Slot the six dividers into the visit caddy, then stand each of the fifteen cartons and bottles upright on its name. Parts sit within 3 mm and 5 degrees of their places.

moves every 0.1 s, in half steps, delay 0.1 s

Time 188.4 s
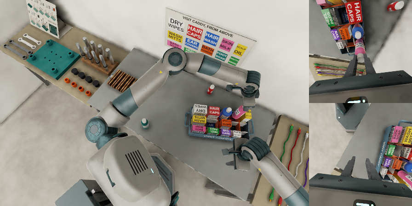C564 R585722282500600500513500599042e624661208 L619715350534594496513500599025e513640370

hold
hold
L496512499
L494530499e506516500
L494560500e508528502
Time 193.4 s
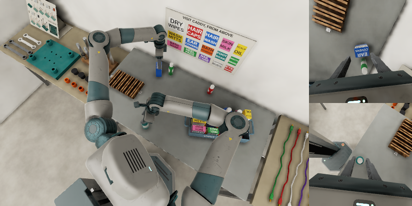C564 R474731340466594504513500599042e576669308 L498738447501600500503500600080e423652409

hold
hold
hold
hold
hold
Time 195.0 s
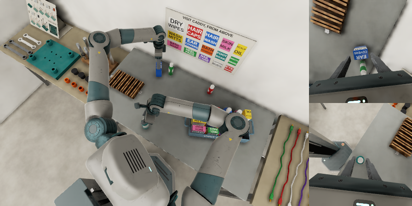C564 R474736339466594504513500599042e577672307 L497739447500600500502500600080e423652409

R500542498
R501530496500502500497
hold
R499504496500500500497
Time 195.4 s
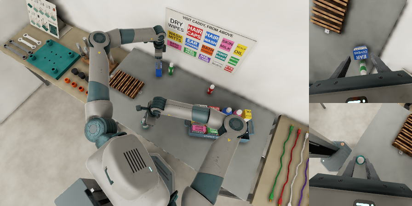C564 R474742339466594504513500599036e577677307 L497739447500600500502500600080e423652409

hold
R500500498500500500497
R500498498
R500498498500500500497
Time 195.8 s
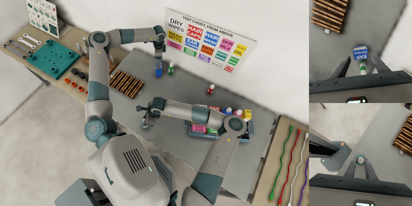C564 R474742339466594504513501599030e577677307 L497739447500600500502500600080e423652409

hold
R499498498502500500497
hold
R499498496500500500497
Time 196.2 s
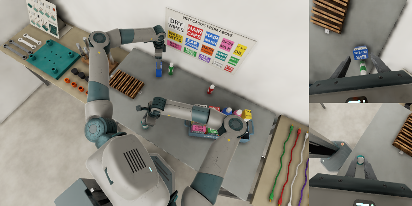C564 R474742339466594504513500599025e577677307 L497739447500600500502500600080e423652409

R501498496500500500500
R500496498
R500478498
R503454497
R522428495
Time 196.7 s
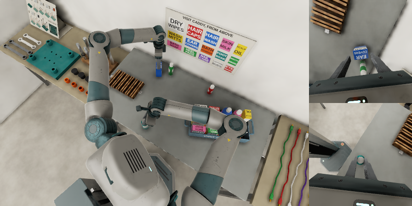C564 R474740339466594504513500599025e577675307 L497739447500600500502500600080e423652409

R547412495
R580418495
R603434493
R617448492
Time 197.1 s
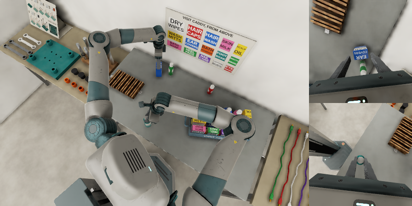C564 R484727339466594504513500599025e586667300 L497739447500600500502500600080e423652409

R624452492e577478424
R623452494
R623452494
R622454491
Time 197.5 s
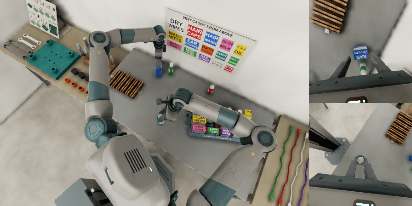C564 R505719338465594504513500599025e600664286 L497739447500600500502500600080e423652409

R622454491
R624454492
R623454494
R625458494
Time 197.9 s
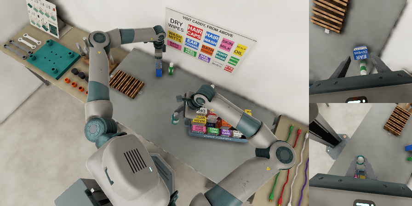C564 R527711338465594504513500599025e609662273 L497739447500600500502500600080e423652409

R626466492
R628476493
R628488491
R630494491
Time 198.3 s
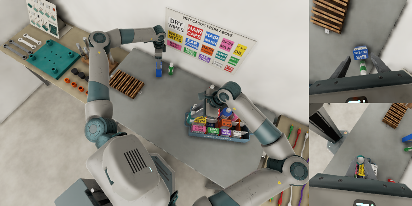C564 R549705337465594504513500599025e615662262 L497739447500600500502500600080e423652409

R630498491e521506450
R631498494e517504457
R631500494500500498500e512504468
R630500493e509502473
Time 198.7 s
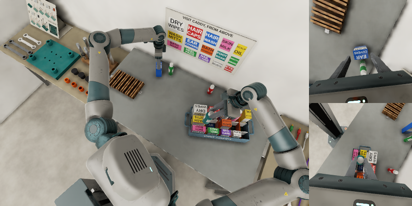C564 R572705336465594504513500599025e619663253 L497739447500600500502500600080e423652409

R630504491
R632502492
R630504491
R625514494
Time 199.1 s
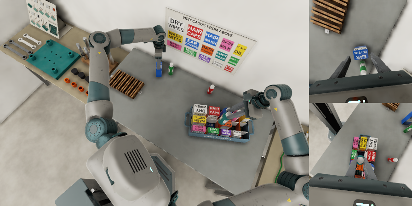C564 R595706336465594504513500599025e620664250 L497739447500600500502500600080e423653409

R613530493
R584554494
R552572497
R525570498
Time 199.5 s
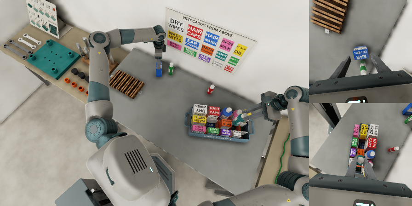C564 R613712335465594504513500599025e620668250 L497739447500600500502500600080e423653409

R511554499
R503532497
R499518498
R499508498
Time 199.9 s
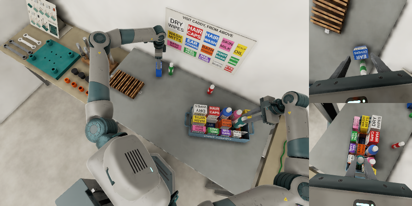C564 R616721335466594504513500599025e620672249 L497739447500600500502500600080e423653409

hold
hold
hold
R501512496
R503530497
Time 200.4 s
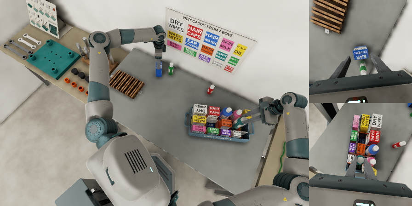C564 R616722335466594504513500599025e620672249 L497739447500600500502500600080e423653409

R503558497
R503574497 L499500498
R501578496 L499512498
R501566496 L498528500
